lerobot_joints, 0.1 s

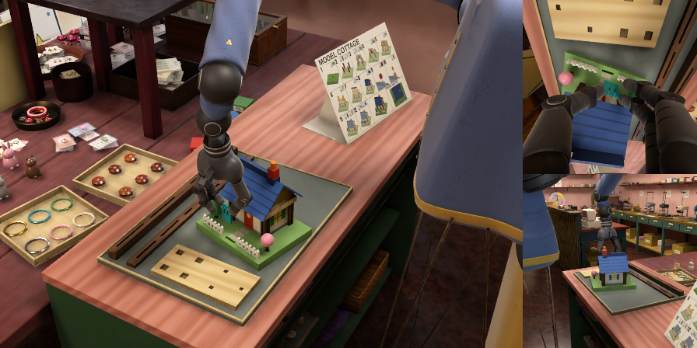R joints 113 -7 -129 107 -53 15 -152, 594 128 141, -1 -16 -99, 99 -16 1, 26, tips 0 -20 176, 15 31 177, -15 26 179. Torso joints 833. Camera 94 1303 1107, 27 -78 -57, -94 -33 0
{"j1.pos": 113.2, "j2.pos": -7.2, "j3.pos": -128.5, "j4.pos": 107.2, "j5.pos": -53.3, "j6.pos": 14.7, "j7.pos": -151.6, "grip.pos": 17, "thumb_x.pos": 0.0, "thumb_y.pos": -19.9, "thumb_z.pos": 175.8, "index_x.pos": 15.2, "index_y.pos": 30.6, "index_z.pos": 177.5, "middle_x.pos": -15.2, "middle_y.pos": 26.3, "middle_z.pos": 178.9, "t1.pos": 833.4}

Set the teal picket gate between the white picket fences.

{"j1.pos": 111.0, "j2.pos": -8.5, "j3.pos": -129.9, "j4.pos": 106.6, "j5.pos": -52.3, "j6.pos": 12.2, "j7.pos": -153.2, "grip.pos": 7, "thumb_x.pos": 0.0, "thumb_y.pos": -6.2, "thumb_z.pos": 170.1, "index_x.pos": 15.2, "index_y.pos": 29.9, "index_z.pos": 177.7, "middle_x.pos": -15.2, "middle_y.pos": 6.1, "middle_z.pos": 171.8, "t1.pos": 833.6}
